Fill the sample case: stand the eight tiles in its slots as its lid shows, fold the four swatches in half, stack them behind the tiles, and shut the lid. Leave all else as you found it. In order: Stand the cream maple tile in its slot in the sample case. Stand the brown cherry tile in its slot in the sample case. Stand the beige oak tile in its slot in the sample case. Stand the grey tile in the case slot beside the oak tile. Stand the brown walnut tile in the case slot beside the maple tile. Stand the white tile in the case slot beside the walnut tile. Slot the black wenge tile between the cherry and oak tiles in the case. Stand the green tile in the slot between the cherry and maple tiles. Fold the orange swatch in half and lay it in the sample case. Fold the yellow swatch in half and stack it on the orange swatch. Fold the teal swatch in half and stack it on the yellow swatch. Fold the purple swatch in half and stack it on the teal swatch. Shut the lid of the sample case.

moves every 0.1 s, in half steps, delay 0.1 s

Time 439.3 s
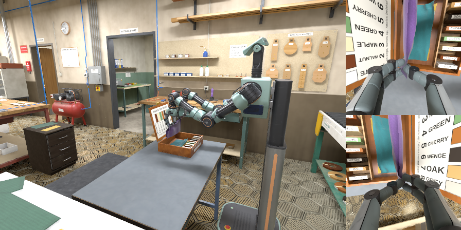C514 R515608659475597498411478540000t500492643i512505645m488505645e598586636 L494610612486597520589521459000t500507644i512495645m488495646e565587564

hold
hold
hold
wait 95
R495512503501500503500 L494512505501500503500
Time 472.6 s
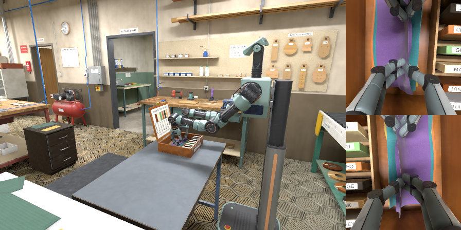C514 R521650642486595474410498543000t500493647i512505648m488505648e606595634 L508650616510596526590502457000t500508646i512497648m488496648e570595559

hold
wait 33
Rt500513494i500489495m500489495 Lt500487494i500510495m500510495
Rt500503496i500499497m500499497 Lt500497497i500500498m500500498
Rt500489499i500513499m500513499 Lt500510499i500486499m500486499
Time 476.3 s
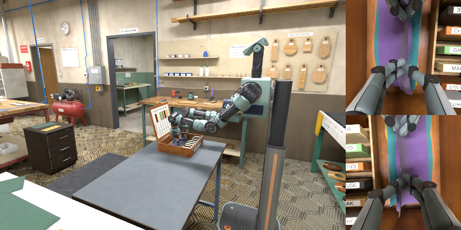C514 R521649642486595473410498543000t500493647i512505648m488505648e606595634 L508649616510596526590502457000t500508646i512496648m488496648e570595559

Rt500482499i500519499m500519499 Lt500517499i500480499m500481499
Rt500482500i500519500m500519500 Lt500517500i500481500m500481500
Rt500490500i500511500m500511500 Lt500510500i500489500m500489500
Ri500504500
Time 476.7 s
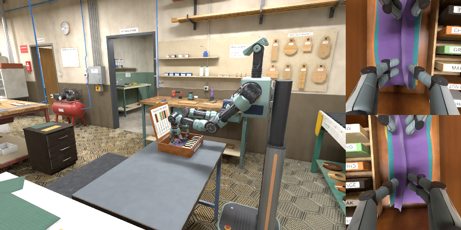C514 R521649643486595474410498543028t500476645i512522647m488522647e606595635 L508649615510596526590502457028t500524645i512478647m488479647e570595559

hold
hold
hold
hold
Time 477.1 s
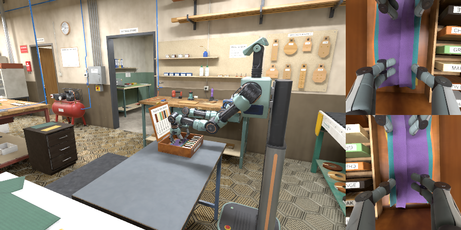C514 R521649642486595474410498543032t500475645i512524647m488524647e606595634 L508649615510596526590502457032t500525645i512476647m488476647e570595559

R503496497
L504496499
R505496497 L505496497
R507496498 L505494497
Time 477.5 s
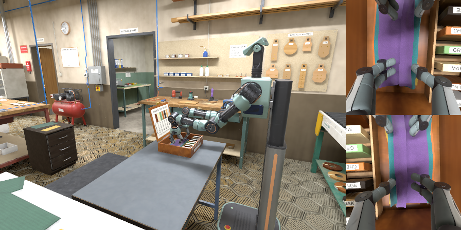C514 R521649642486595474410498543032t500475645i512524647m488524647e606595634 L508649615510596526590502457032t500525645i512476647m488476647e571595559

R507494498 L508494496
R505492497 L507492498
R505488497 L505490497
R505490497 L503488499
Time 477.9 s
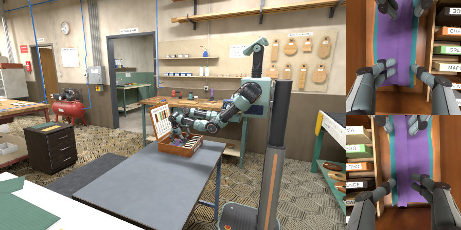C514 R522648642486595474410498543032t500475645i512524647m488524647e606596633 L509648615510596526590502457032t500525645i512476647m488476647e572596558

hold
hold
hold
R506498508504500499500
R511502518508500496500
